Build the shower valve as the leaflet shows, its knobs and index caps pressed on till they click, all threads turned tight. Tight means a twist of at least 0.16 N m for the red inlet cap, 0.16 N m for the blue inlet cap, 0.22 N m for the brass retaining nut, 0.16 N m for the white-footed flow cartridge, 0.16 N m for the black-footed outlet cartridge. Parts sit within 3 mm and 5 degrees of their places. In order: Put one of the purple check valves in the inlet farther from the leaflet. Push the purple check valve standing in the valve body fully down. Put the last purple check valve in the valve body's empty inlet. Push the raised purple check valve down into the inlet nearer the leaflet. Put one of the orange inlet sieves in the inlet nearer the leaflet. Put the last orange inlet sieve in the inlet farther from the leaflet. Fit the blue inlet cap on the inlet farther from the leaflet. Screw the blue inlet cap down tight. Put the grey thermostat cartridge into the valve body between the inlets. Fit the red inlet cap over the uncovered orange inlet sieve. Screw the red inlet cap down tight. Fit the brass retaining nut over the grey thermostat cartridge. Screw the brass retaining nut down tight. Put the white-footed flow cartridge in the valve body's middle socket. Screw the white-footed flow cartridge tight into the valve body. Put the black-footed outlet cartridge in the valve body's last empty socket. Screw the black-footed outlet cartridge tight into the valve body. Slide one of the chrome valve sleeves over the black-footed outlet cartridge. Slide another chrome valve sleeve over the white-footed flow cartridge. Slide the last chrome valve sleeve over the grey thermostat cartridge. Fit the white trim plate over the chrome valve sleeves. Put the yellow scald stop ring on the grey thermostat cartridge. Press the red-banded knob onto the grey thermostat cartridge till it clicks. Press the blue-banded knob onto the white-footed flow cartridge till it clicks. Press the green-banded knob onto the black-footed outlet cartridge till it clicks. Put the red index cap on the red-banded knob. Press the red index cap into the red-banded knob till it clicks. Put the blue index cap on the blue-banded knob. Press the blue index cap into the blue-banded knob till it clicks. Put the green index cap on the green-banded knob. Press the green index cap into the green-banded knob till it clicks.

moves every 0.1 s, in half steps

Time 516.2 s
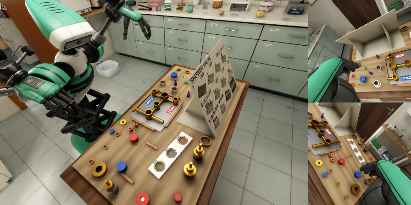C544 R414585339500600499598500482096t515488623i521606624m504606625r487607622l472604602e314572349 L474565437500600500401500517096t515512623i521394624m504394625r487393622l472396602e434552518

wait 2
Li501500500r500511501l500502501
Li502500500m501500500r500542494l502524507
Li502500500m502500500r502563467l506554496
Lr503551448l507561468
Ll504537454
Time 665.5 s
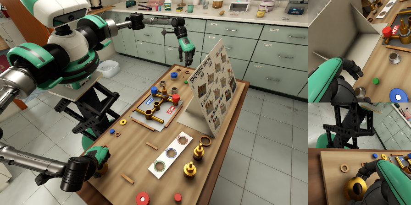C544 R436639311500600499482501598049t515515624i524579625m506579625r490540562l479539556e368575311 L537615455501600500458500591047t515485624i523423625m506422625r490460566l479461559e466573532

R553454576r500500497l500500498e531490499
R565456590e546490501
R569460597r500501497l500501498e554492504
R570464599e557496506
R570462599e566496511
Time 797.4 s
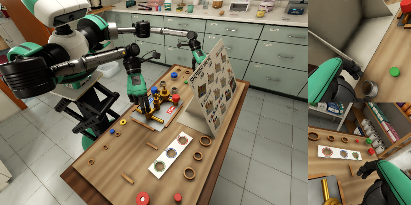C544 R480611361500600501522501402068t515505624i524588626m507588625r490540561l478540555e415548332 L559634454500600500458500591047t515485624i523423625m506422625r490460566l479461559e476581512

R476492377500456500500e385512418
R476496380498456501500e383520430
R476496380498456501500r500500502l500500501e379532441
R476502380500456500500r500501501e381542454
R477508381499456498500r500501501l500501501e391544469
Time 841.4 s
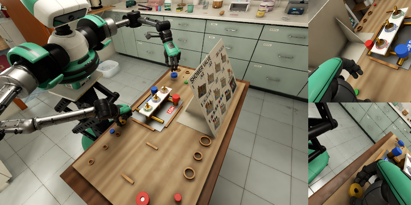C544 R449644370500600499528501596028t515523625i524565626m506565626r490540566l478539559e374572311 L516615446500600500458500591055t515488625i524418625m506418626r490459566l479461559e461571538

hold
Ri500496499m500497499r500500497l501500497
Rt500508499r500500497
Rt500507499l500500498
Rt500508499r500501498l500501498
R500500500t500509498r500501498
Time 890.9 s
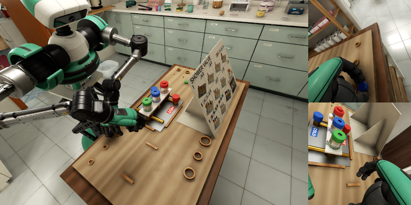C544 R468616335500600500591500541060t515509625i524584625m506585625r490540566l478539560e365566311 L439643356500600500518500598024t516474624i523435625m506434625r490460566l478461560e473586459

Lt499497500i500505500m500504500
Lt499497500i500505500m500504500
Lt500497500i500505500m500504500
Lt500502500i500499500m500504500
Lt500498500i500502500m500501500
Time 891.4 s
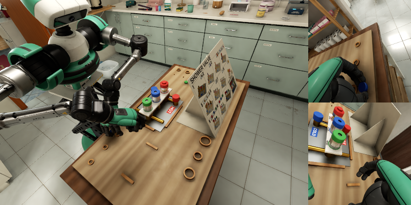C544 R468616335500600500591500541060t515509625i524584625m506585625r490540566l478539560e365566311 L439643356500600500518500598020t515474624i524438626m506439625r490460566l478461560e473586459

Lt501493499i500503499m500501499r500500499l501500498
Lt501490498i499505499m500501499r500500497l501500497
Lt501493498i499503499
L501496502t500493498i499504499m500503499r500500497l501500497e503492501
L507480505500494500500r500500497e506482508
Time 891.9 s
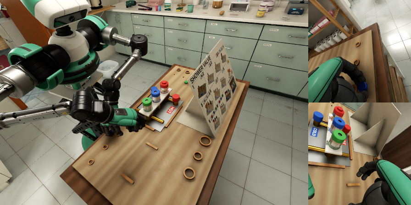C544 R468616335500600500591500541060t515509625i524584625m506585625r490540566l478539560e365566311 L439642357500600500517500599018t515471624i524438626m507438625r490460563l479461556e473585459

L520460512500488500500l500500498
L541440526500484500500t501493498i499505498r500500497l500500498
L562430540500480500500l500500498
L578426550500476500500t501492498m499504498r500499497l500499498
L584428553500474500500t501490498i499505498l500499498e522460568
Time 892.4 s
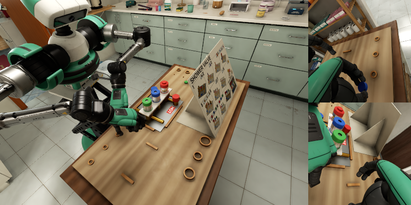C544 R468616335500600500591500541060t515509625i524584625m506585625r490540566l478539560e365566311 L454626366500600500499500600017t515471624i523439625m506439625r490460559l479460553e478577469

L585428555501474502500i499506498r500499498e516460566
L585428555501474502500t501489498m500504499l500499499e511464564
L587428554502474499500r499499499l500499499e506466563
L588430556502474499500e502468555
L588432556500474500500e499470555
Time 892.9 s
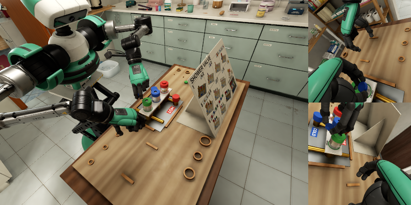C544 R468616335500600500591500541060t515509625i524584625m506585625r490540566l478539560e365566311 L474608379500600500477500597017t515471624i523439625m506439625r490459557l478459552e480568487

L588442556500474500500r500499499l500499499
L582478550502476499500
L568518544502478499500
L541540526500486500500
L517542511
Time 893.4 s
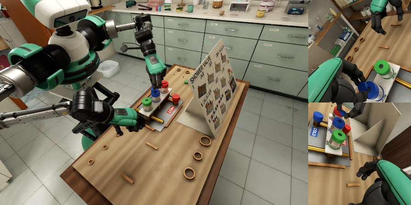C544 R468616335500600500591500541060t515509625i524584625m506585625r490540566l478539560e365566311 L493607391500600500458500591017t515471624i523439625m506439625r490458556l478458551e480568498

L504528503
hold
hold
hold
L499506498
L499512498
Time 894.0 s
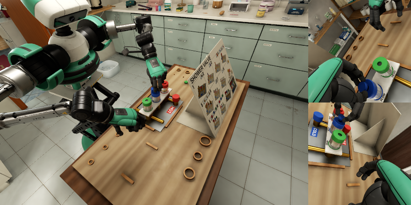C544 R468616335500600500591500541060t515509625i524584625m506585625r490540566l478539560e365566311 L494610391500600500458500591017t515471624i523439625m506439625r490458556l478458551e480569498

L500516500
L498514501
hold
hold
Lt500492498i500504499m500503499r500499500
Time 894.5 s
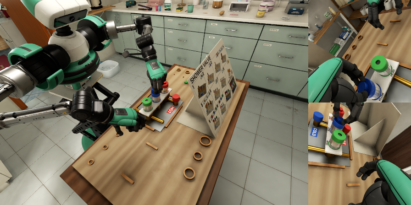C544 R468616335500600500591500541060t515509625i524584625m506585625r490540566l478539560e365566311 L494612391500600500458500591017t515471624i523439625m506439625r490458556l478458551e480571498

L500502500500498500500t500497500i500502500m500501500
Lt500501500i500499500m500499500r500501500
Lt500501500i500498500r500501500
Lt500502500i500497500m500498500
L500498500500498500500t500502500i500497500m500497500
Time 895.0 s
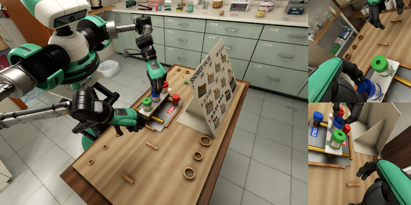C544 R468616335500600500591500541060t515509625i524584625m506585625r490540566l478539560e365566311 L494612391500600499457501590020t514473625i524438625m506438625r490458556l478458551e480571498

L501484502500500500500t501503499i500495500m500495500e499486503
L500470504500502500500t501502500i500495500m500495500
L499472516500502500500t501500500r500502503l500501501
L496486527r500501506l501502505
L499498528t500499500r500501505l500502504
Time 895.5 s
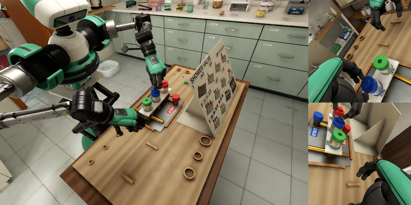C544 R468616335500600500591500541060t515509625i524584625m506585625r490540566l478539560e365566311 L493608395500600499458501591028t515475624i524432625m506432625r490460560l478460554e479568501

L499506521l501502506
L498514510r500500502
L500520504r500500502l501501504
L499522503r500500502
L498524505503500501500r500500502
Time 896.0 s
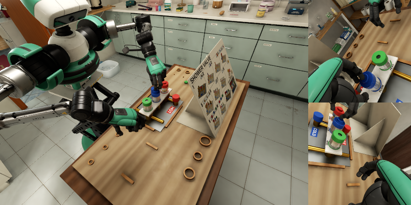C544 R468616335500600500591500541060t515509625i524584625m506585625r490540566l478539560e365566311 L493610397501600498458502591027t515475624i524432624m506432625r490460564l479461559e479570504

L497534508i500499501r500500502
L499540507r500500502
L499540507
hold
L499540507i500500502
hold
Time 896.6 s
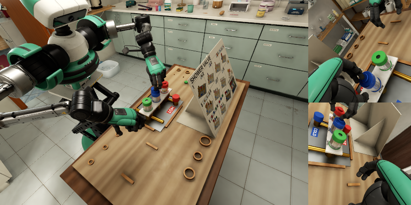C544 R468616335500600500591500541060t515509625i524584625m506585625r490540566l478539560e365566311 L493611397501600496458505591028t515475624i523432625m506432625r490460566l479461559e478571506

L499536507t500504500i501496502m500496500
L499514507i501494502
L503486510i501494502
L519450519i500496501e497470508
L536426535
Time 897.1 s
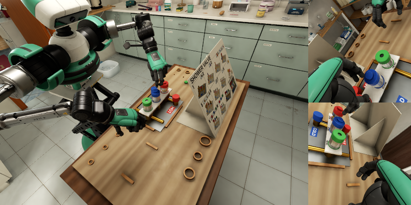C544 R468616335500600500591500541060t515509625i524584625m506585625r490540566l478539560e365566311 L496604400500600499458501591037t515478624i524426627m506428625r490460566l479461559e478568506

L555458557i499501499
L573510575i500502499
L580548580i500502499
L581562577e480526549
L576566573e481524541
